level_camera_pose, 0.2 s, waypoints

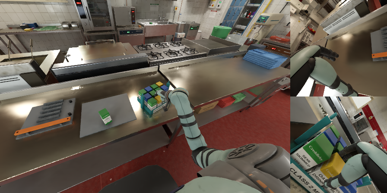R 108 471 450, 0 95 30, -57 -25 78, 51, tips 11 6 105, 19 69 107, 2 70 108. L -612 233 90, 0 100 0, 88 0 -47, 81, tips 13 10 103, 18 -89 104, 3 -90 105. Base. Head -22 41. Camera 568, 2 71 71, 100 -3 0
R527618362500595530443475578051t500500500i500500500m500500500 L347558272500600500588500453081t500500500i500500500m500500500 B500500500 E500500

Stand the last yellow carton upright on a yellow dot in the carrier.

R527615362500595531443475578051t500499500i500499500m500499500 E501500
